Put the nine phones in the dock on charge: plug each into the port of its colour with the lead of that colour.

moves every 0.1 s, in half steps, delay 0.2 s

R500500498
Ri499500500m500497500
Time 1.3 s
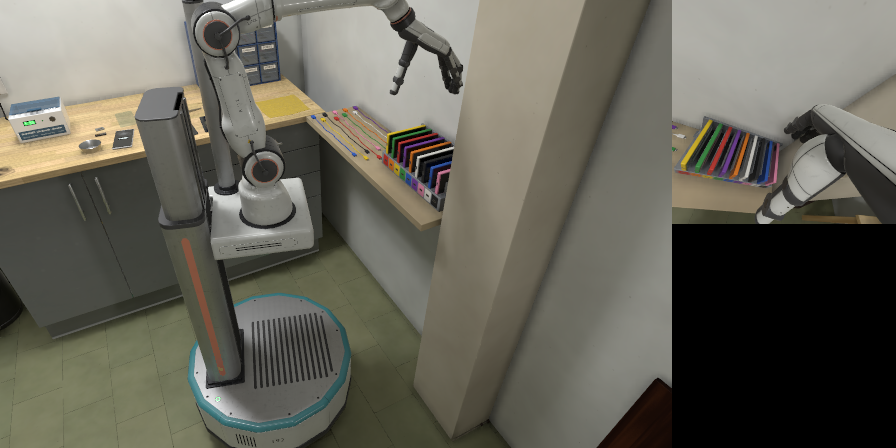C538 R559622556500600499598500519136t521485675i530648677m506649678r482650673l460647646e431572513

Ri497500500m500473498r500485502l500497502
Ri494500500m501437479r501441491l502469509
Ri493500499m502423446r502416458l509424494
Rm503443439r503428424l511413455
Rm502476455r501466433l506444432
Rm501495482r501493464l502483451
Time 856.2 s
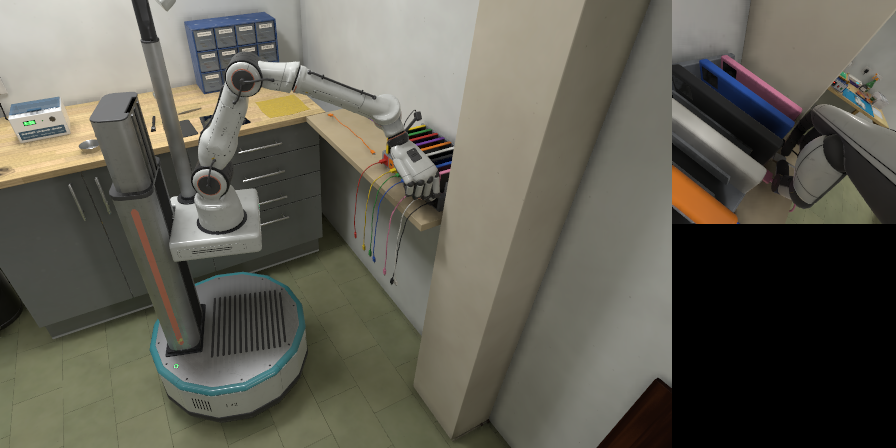C538 R565704538510599511558503418001t524550655i526581657m509564589r485561580l469559572e436611553

hold
hold
hold
hold
hold
R500498500
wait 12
R496498500
hold
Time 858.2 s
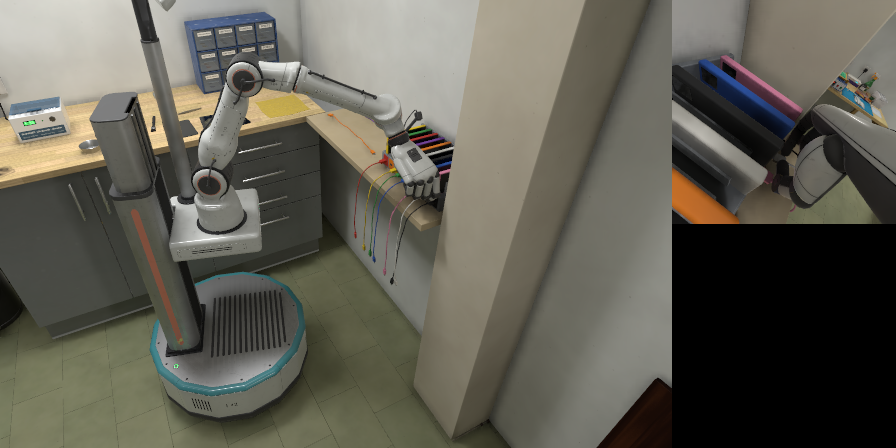C538 R565704538510599511557503418001t524550655i526581657m509564589r485561580l469559572e437612553

hold
R498498498
hold
hold
hold
R498498498
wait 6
R500498500
hold
R500498500
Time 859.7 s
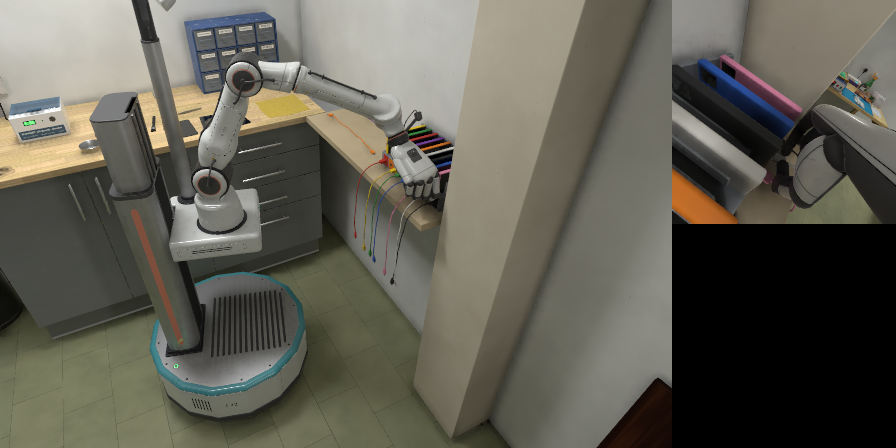C538 R565704538510599510557503418001t524550655i526581657m509564589r485561580l469559572e436612553

hold
hold
hold
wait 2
R500498500
hold
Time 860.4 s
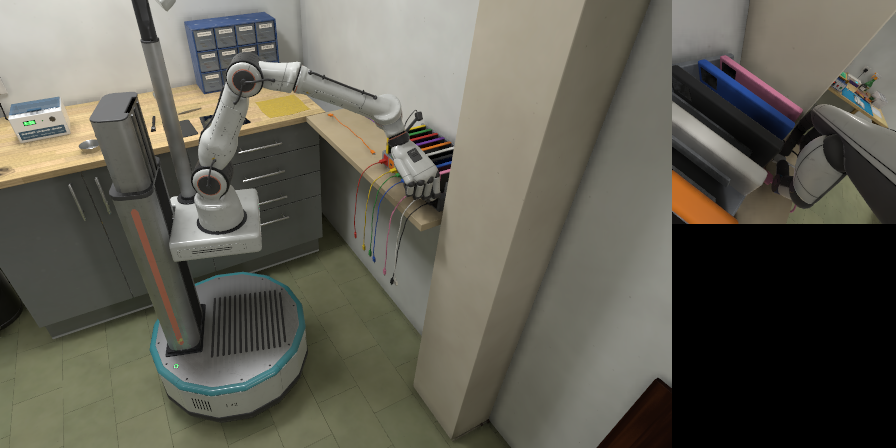C538 R565704538510599511557503418001t524550655i526581657m509564589r485561580l469559572e437612553

hold
hold
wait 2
R496498500
R496498498
R496498498
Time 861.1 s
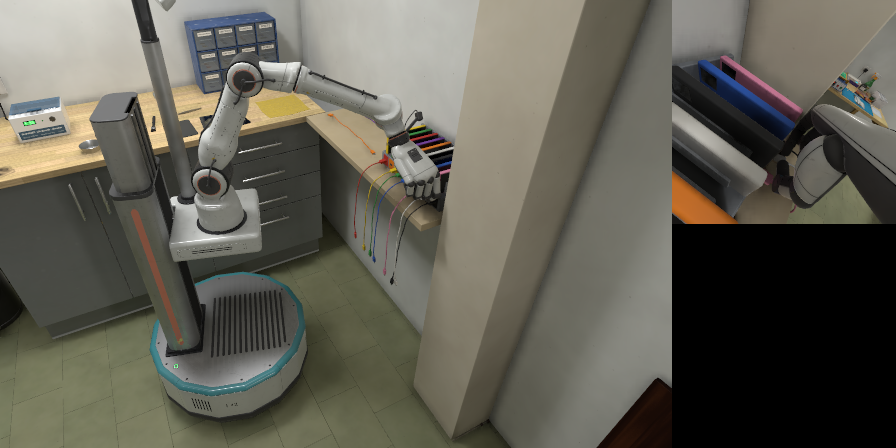C538 R565704538510599511557503418001t524550655i526581657m509564589r485561580l469559572e437612553

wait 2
R498498500500502500500
R498498500500504500500
R498498498500506500500
R496498498
R496498500500502500500
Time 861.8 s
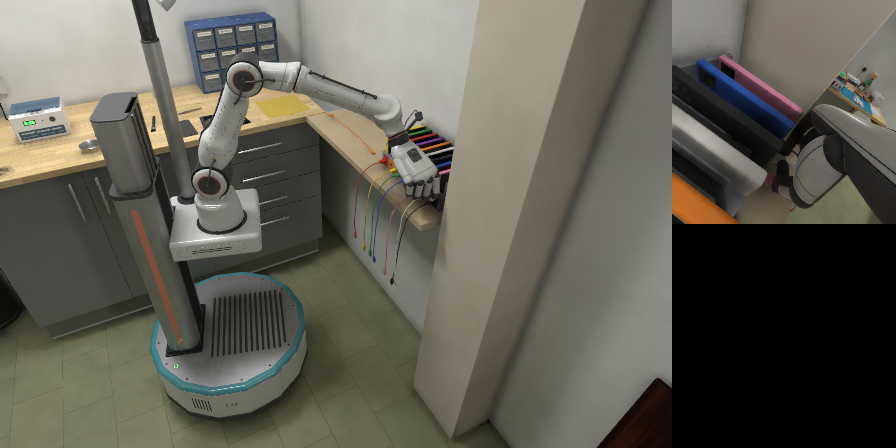C538 R565704538510599510556503417001t524550655i526581657m509564589r485561580l469559572e437612553

hold
hold
hold
hold
R500498500
hold
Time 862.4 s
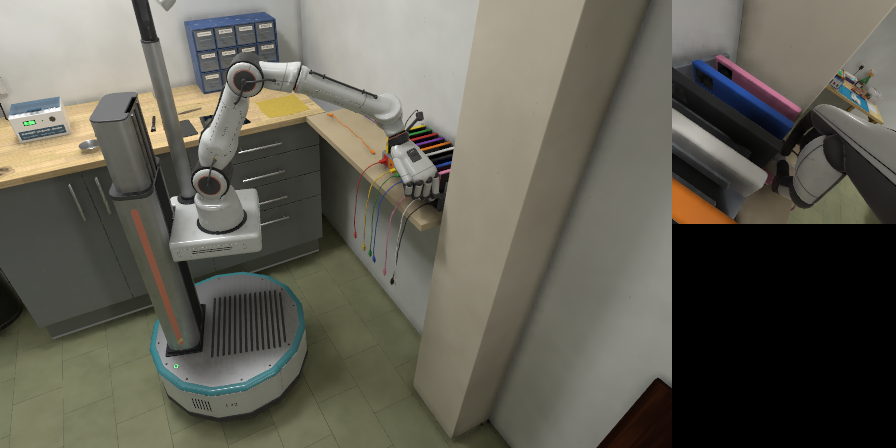C538 R565704537510599510554503416001t524550655i526581657m509564589r485561580l469559572e437612553

R500498500
hold
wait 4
R496498498
hold
hold
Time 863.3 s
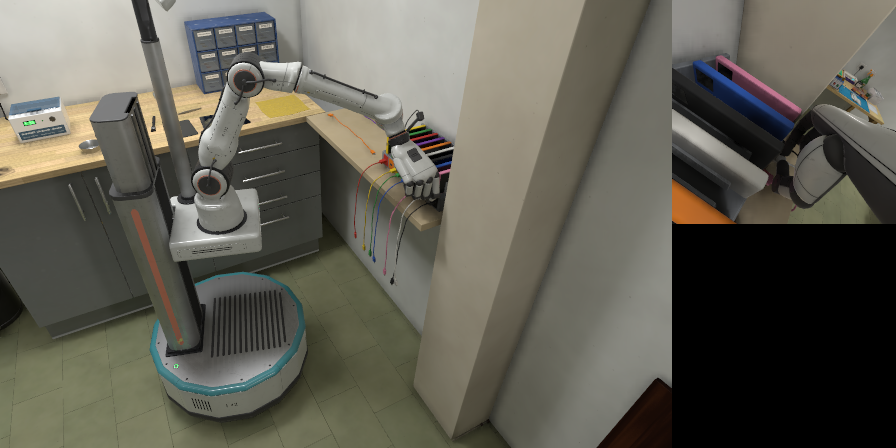C538 R565704537510599510554503416001t524550655i526581657m509564589r485561580l469559572e437612553

R498498500
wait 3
R500498498
hold
R498498498t501508496
hold
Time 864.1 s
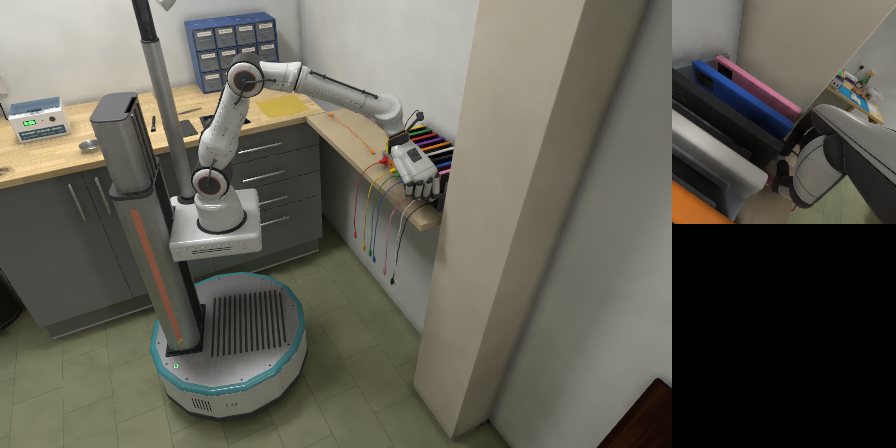C538 R565704537510599510554503416001t524550655i526581657m509564589r485561580l469559572e437612553

hold
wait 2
R500498500
hold
R498498500
hold
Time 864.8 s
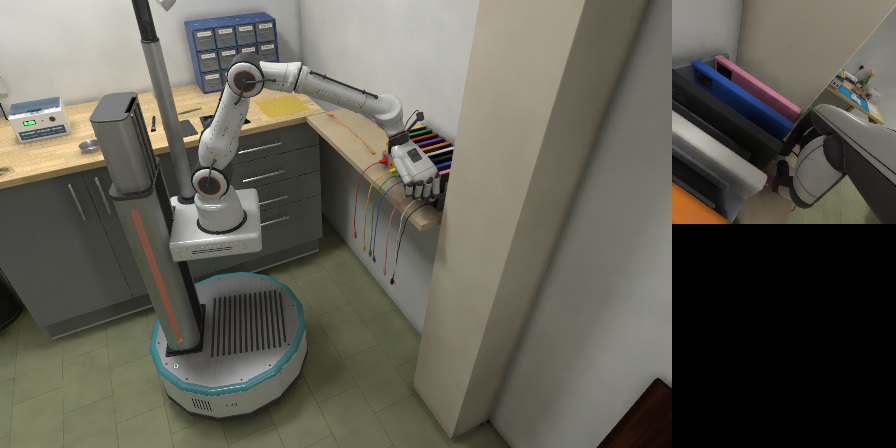C538 R565704537510599510554503416001t524550655i526581657m509564589r485561580l469559572e437612553

hold
hold
hold
R500498500
hold
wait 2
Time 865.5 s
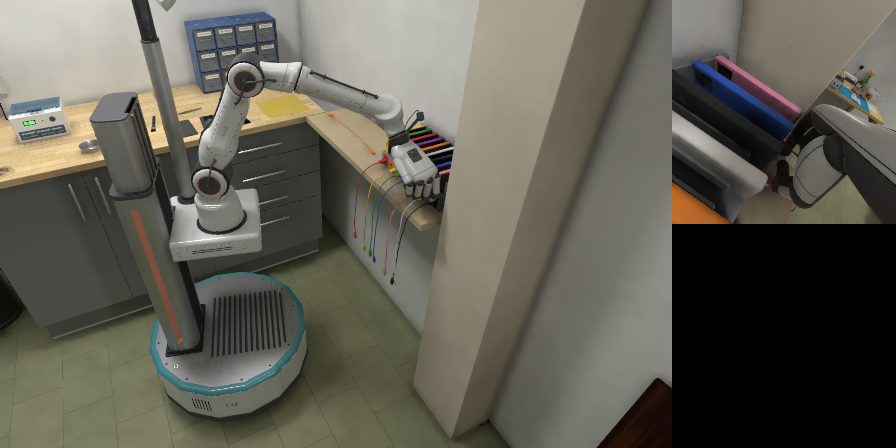C538 R565704537510599510554503416001t524550655i526581657m509564589r485561580l469559572e437612553

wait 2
R498498502500504500500
R498498502500506500500
R498498502500508500500
R496498500500506500500
R498498500500504500500
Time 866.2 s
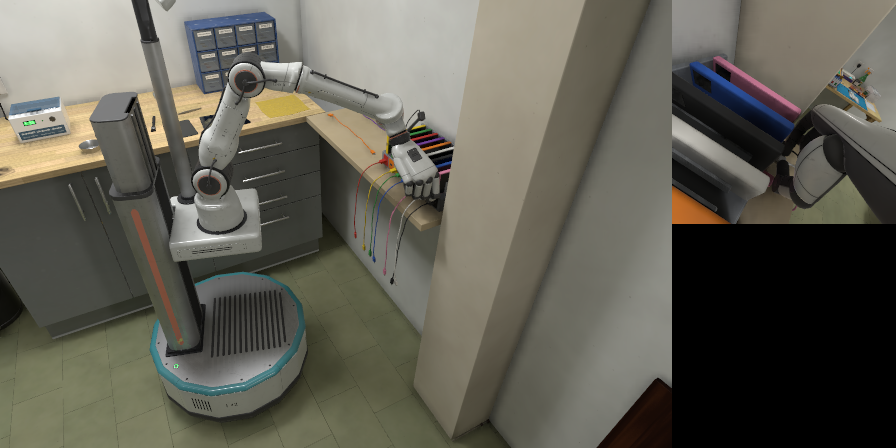C538 R565704537511599510552503415001t524550655i526581657m509564589r485561580l469559572e438612553

R498498500
hold
hold
hold
R498498500500502500500
R498498500500506500500
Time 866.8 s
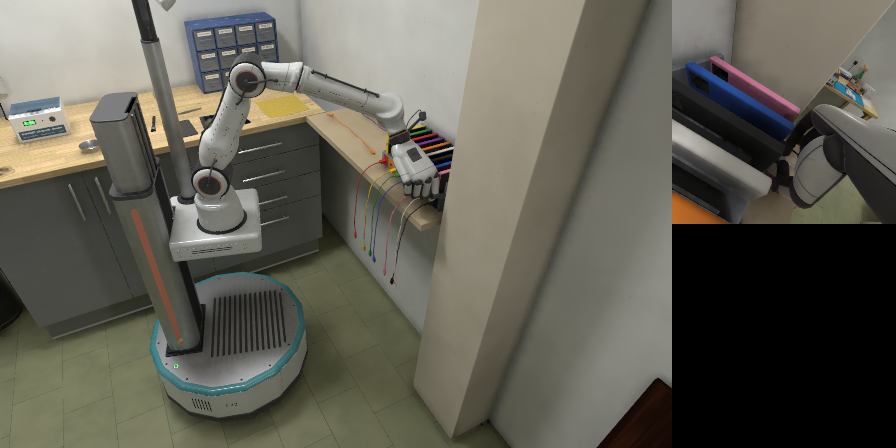C538 R565704538511599510550503413001t524550655i526581657m509564589r485561580l469559572e438612553

R498498502500508500500
R498498502500506500500
hold
hold
hold
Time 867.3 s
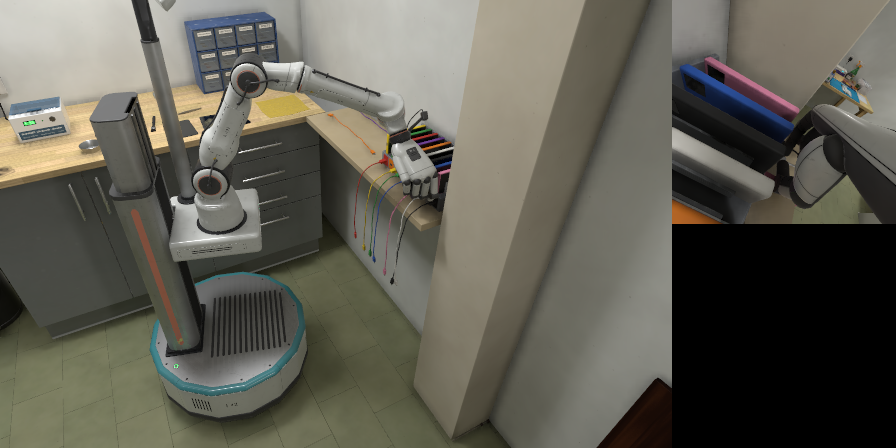C538 R565704538511599509545503411001t524550655i526581657m509564589r485561580l469559572e439613554

hold
Rt503508496
hold
hold
R498498500
R496498498
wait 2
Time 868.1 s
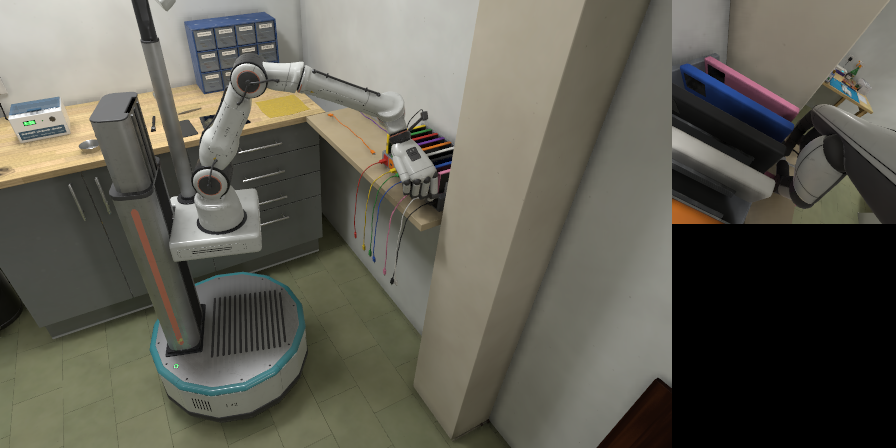C538 R565704538511599509545503411001t524550655i526581657m509564589r485561580l469559572e439613554

hold
hold
hold
R498498500
R498498502
hold
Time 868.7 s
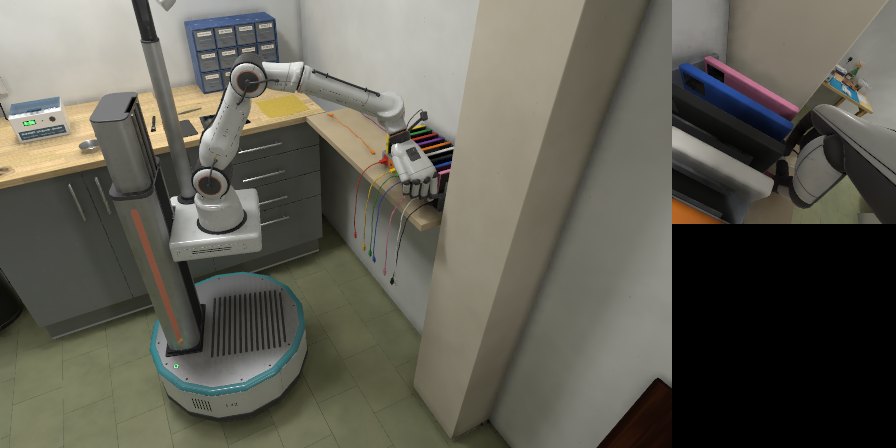C538 R565704538511599509545503411001t525550655i526581657m509564589r485561580l469559572e439613554

hold
R498498500
hold
hold
R498498500
R498498502
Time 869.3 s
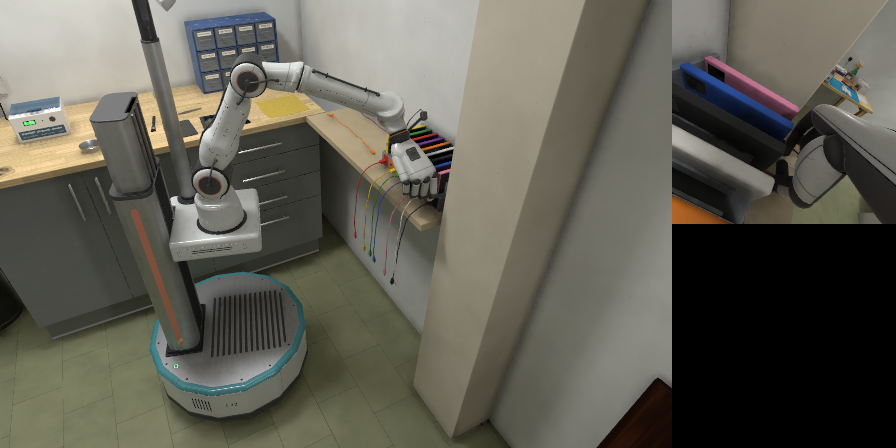C538 R564704538511599509545503411001t526550655i526581657m509564589r485561580l469559572e439613554

hold
hold
R498498500
hold
hold
R496498498t499508496
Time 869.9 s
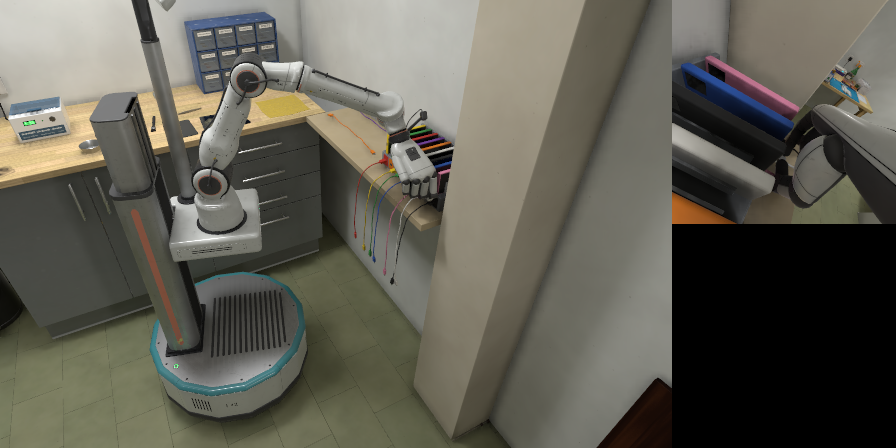C538 R564704538511599509545503411001t526550655i526581657m509564589r485561580l469559572e439613554

R494498497
R494498498
hold
hold
hold
R498498498498496498500
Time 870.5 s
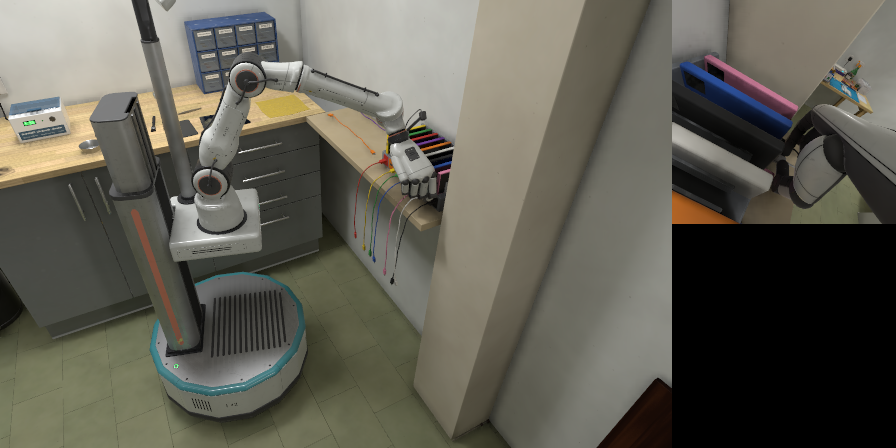C538 R564704538511599509545503411001t524550655i526581657m509564589r485561580l469559572e438612554

R498498496498490498500
R498498496498486498500
R500498496498486498500
R500498496498486498500
R498498496498486498500
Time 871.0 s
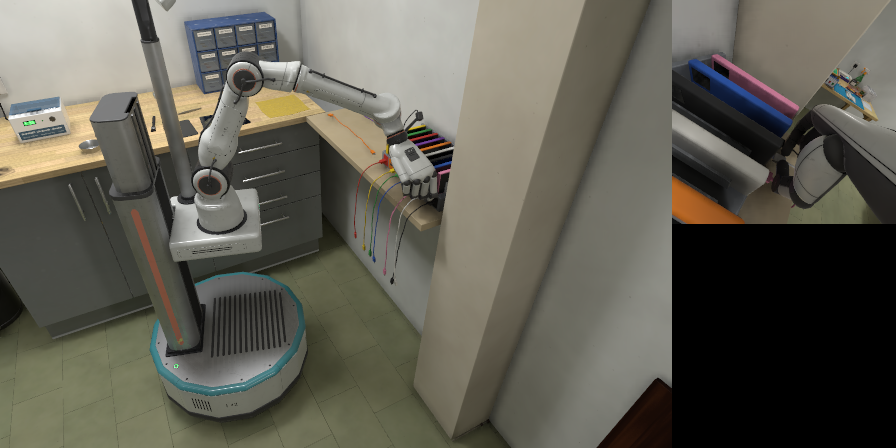C538 R564704538511599508552501415001t524550655i526581657m509564589r485561580l469559572e437612553

R498498496498486498500
R498498498498488498500
R498498498
R498498500500498498500
hold
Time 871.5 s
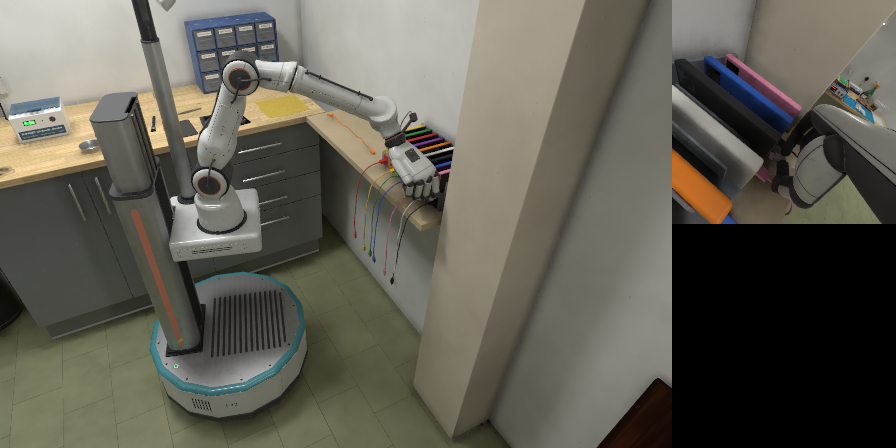C538 R564704537511599508562499422001t524550655i526581657m509564589r485561580l469559572e434611553

R498498500
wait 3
R500498498
R502496500
R502496500
R502498500
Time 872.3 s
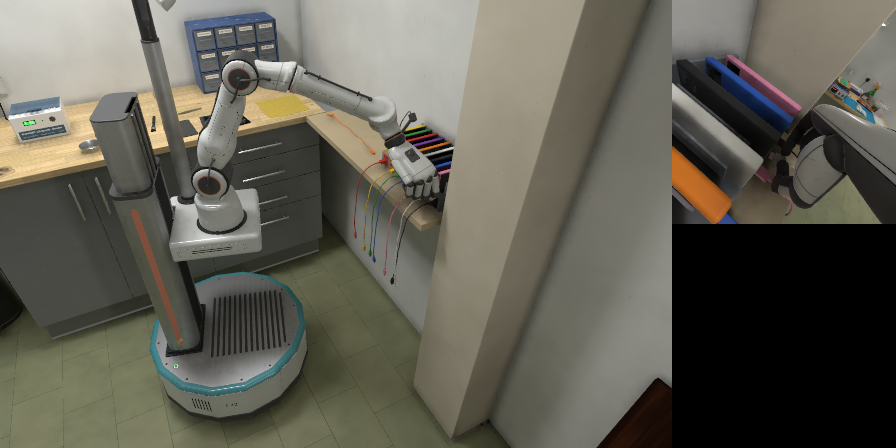C538 R564704537512599508562499422001t524550655i526581657m509564589r485561580l469559572e434610553

hold
hold
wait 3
R498498500
R500498502
hold
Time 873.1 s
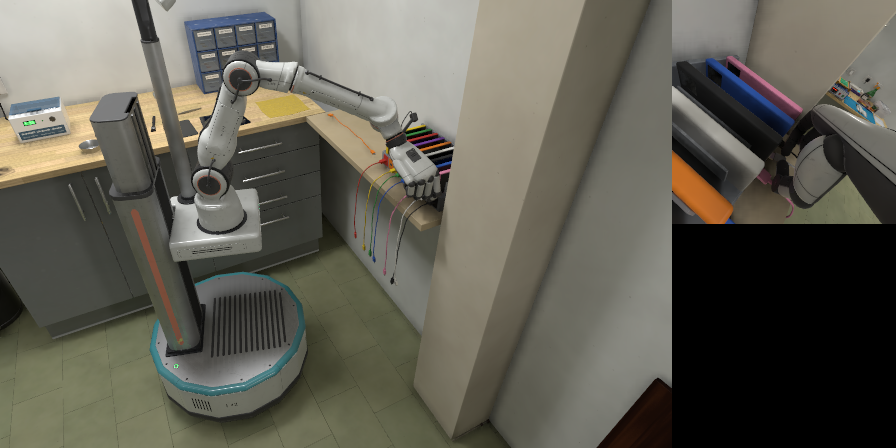C538 R565704537512599508562499422001t524550655i526581657m509564589r485561580l469559572e435611553

hold
hold
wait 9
R500498500
hold
hold
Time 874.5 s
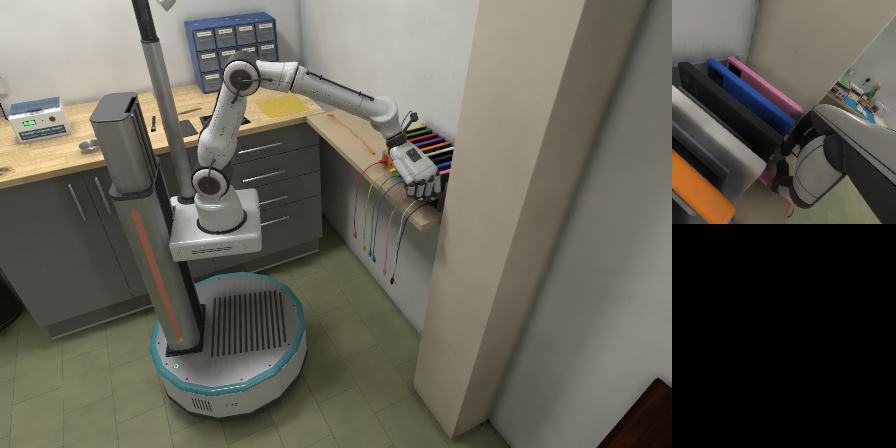C538 R565704537512599508562499422001t524550655i526581657m509564589r485561580l469559572e435611553

hold
hold
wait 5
R496498498
hold
hold
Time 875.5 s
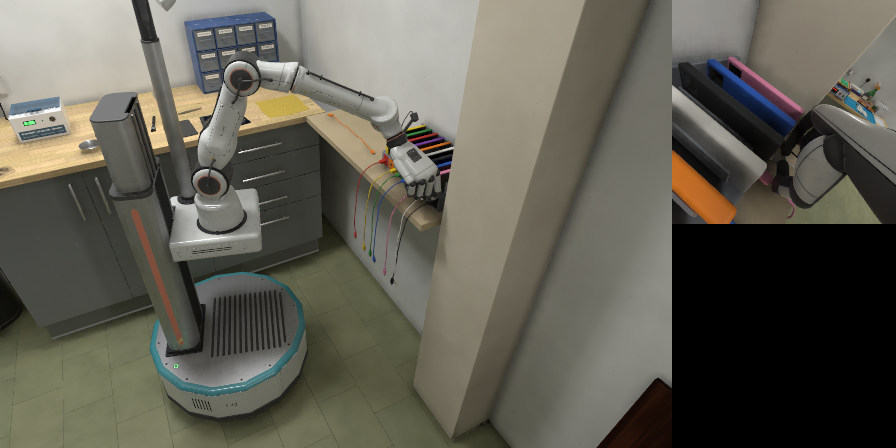C538 R565704537512599508562499422001t524550655i526581657m509564589r485561580l469559572e435611553

R498498500
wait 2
R498498500500504500500
R498498500500506500500
R498498500500504500500
hold
